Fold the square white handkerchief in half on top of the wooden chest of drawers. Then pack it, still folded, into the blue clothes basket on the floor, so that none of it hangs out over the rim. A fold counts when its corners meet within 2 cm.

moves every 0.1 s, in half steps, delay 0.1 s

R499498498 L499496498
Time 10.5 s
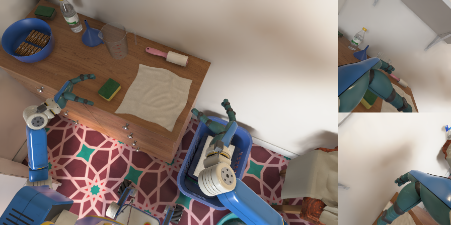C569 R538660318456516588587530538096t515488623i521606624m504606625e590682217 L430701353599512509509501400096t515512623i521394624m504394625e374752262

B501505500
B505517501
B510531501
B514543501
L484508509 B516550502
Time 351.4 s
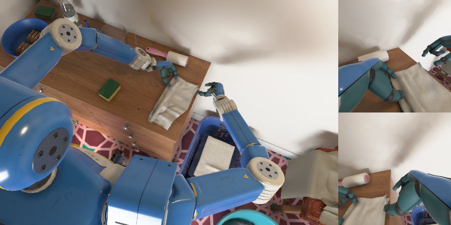C569 R547738375436564542569522569030t514516624i515578626m506544575e568664265 L510744389543577453444482419025t515480624i515425625m507456574e420647370

R495504504486528512500 Li498493501
R494506502485528511500i500499500
R493506503485528511500
R493506505485528511500
R493508505484528513500
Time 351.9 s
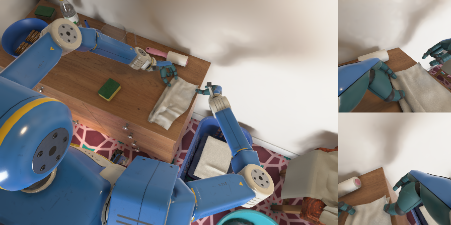C569 R546740376441564549580538547029t515516624i515577625m506544575e564672263 L510744389543577453444482419025t515480624i515425626m507456574e420647370

R495506504484528513500
R493506503485528511500 Li499494500
R493504503485528511500
R493506503486528512500
R495506504486528512500
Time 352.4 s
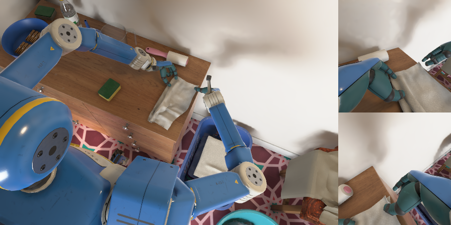C569 R545742377446565554583550524029t515516624i515577626m506544575e561676266 L510744389543577453444482419025t515480624i515426626m507456574e420647370

R493506503485528511500
R493506503485526511500
R493512505487522510500
R495516504490516506500
R493522505
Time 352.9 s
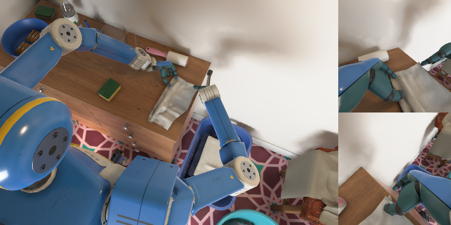C569 R544744378453566558580560496029t515516624i515577626m506544575e558679270 L510744389543577453444482419025t515480624i515426625m507456574e420647370

R495524504498502501500
R494524507
R495518504 L497496497
R497510503 L495482498
R498504501 L495464498501500502500
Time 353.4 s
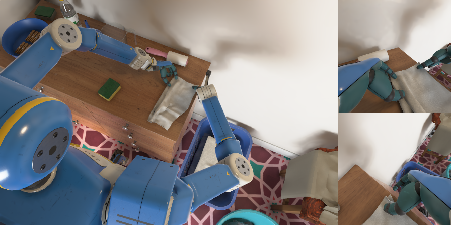C569 R543750379454567558578561491029t515516624i515577626m506544575e555682273 L510744389543577452444482419025t515480624i515424625m507456574e420646370

R499500498 L493448494506504504500i500502500
R500498496 L495452487513510505500i501505500
Rt499502500 L497468482519514509500i501505500
R503498497 L501484476525518513500i501504500
R503498497 L502490473528520514500
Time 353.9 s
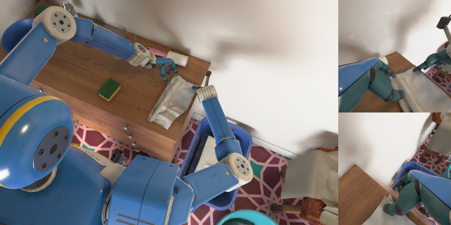C569 R543751379454567558578561491029t516515624i515577626m506544575e555682273 L509735387538582456440485421026t515481624i515424626m507456574e419636371

R505498496t499503500 L501492471530520514500
R503498497 L501490471530520514500
R503498497 L502490473530520514500e544464481
R503498497 L502492473528520514500
R505498496 L501492471528520514500
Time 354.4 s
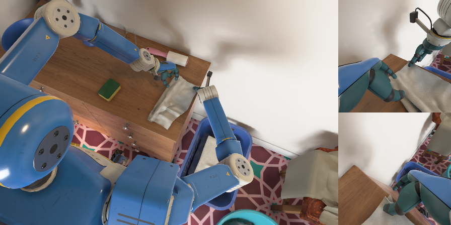C569 R544750379454567558578561492029t516516625i515577626m506544575e555682272 L509734382521594474429496430025t515481624i515426626m507456574e426627369

R505498496t499503500 L501492471528520514500
R503498497 L501492471530520514500
R503498497t499504499 L499492472530518514500
R503498497 L499492472530518514500
R503498497t498504499 L499494472528520514500e539478469
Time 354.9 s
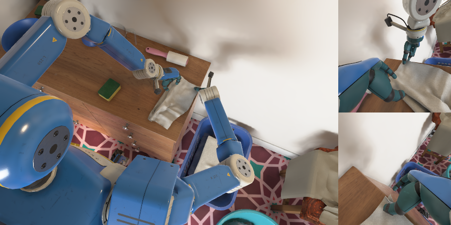C569 R546750378454567558578562491029t515516625i515577626m506544575e556681272 L510733376507600495418503443025t515481624i515426626m507456574e436619362

R503498497 L499494472528520514500e534488473
R504498498 L500494474530520514500e528494478
R504498498 L499494472530520514500e526496478
R503498497 L499494472528518514500e526498478
R503498497 L499494472528518514500e524498479
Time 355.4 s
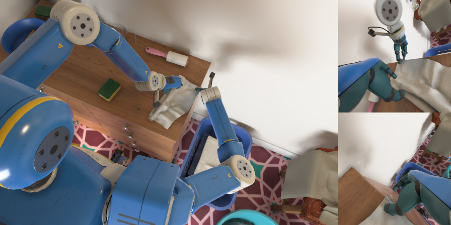C569 R547750378454567558578562491028t515517624i515577626m506544575e556681271 L509732370496598520409505459025t515481624i515426626m507456574e444615356

L499494472530520514500e523506482
R501498497 L498496470529522512500e521508483
R503498497 L498496470527522513500e516510487
L497498462524524510500e506514498
R502498499t499504500 L495500457517528504500e492520512
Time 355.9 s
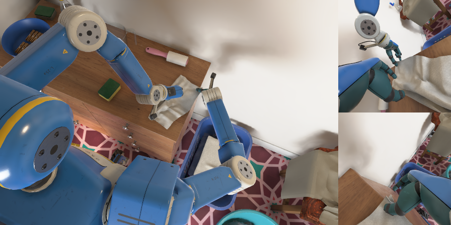C569 R548750377454567558578562491028t515517624i515577626m506544575e557681271 L509731364491589544403502477025t515481624i515426626m507456574e449616352

L493502451508534499500e480524524
L490504450502536495500e468528533
L489504448500536494500e460534538
L489504448499536492500e454538541
Rt500504500 L491504447499538492500e461538531
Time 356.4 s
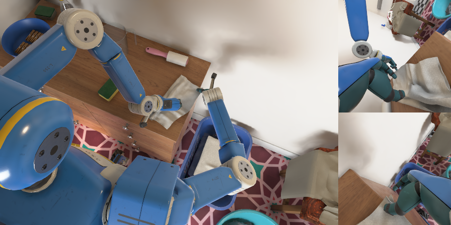C569 R549750377454567558578562491028t515517624i515577626m506544575e557681270 L509732352505585552400504504025t515481624i515426626m507456574e444621357

Re502498504 L491506447499538492500
L491506447498538494500
L492504449498536494500
L493506451498536494500
L491504454500534494500
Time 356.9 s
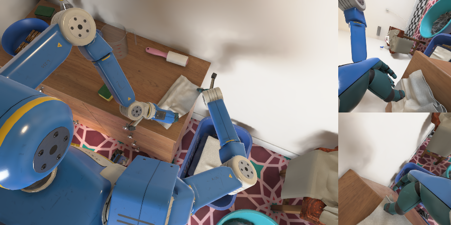C569 R549750377454567558578562492028t515517625i515577626m506544575e557680271 L508733339526585546407509536025t515481624i515426626m507456574e437628363

Rt500503500 L493504462500528494500
L494502470498522494500e493512505
L497500482498514496500e496504502
Le498502501
Rt499502499
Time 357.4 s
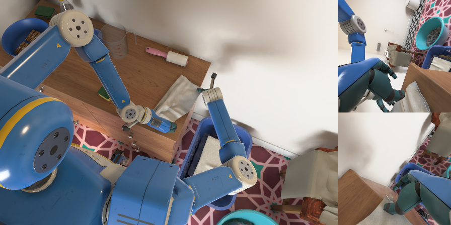C569 R549750377454567558578562492028t515517625i515577626m506544575e557680271 L507734330539584538418514555025t515481624i515426626m507456574e434631365

hold
hold
hold
hold
R499498498 L499506498
R501498497t499502500 L502512499
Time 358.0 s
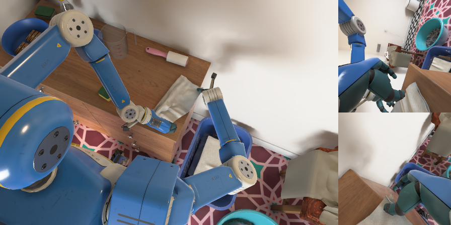C569 R549750377454567558578562491028t515517624i515577626m506544575e557680271 L507734330540584538418514556025t515481624i515426626m507456574e434631365

R503498497 L502516499
L500514500
R501498497 L500510500
hold
hold
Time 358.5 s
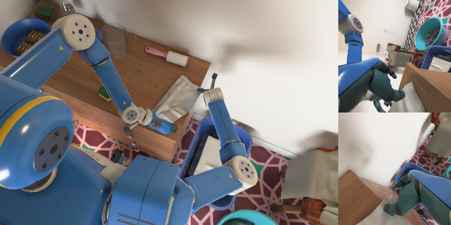C569 R549750376454567558578561491029t515516624i515577626m506544575e557680270 L508738330540584538418514555025t515481624i515426626m507456574e434635365

hold
R494494500t500506500i500494500 L497502499
R490490502t500505500 L497506499
R486488502t500505500i500494500 L497510499
R486486502t500504500i500494500 L498510501
R487486501t500504500i500494500 L497510499
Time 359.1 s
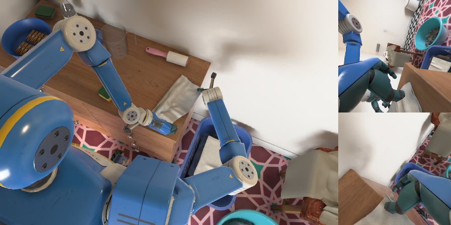C569 R548749377454567558578561491021t516521624i515571626m506544575e557680270 L508740330540584538418514556025t515481624i515426626m507456574e434637365

R487486501i500494500 L497510499
R487486501t500504500i500494500 L497510499
R487486501t499504500i500494500 L497510499
R487488501t499504500i500493500 L497510499
R487488501t500504500i501493500 L497508499
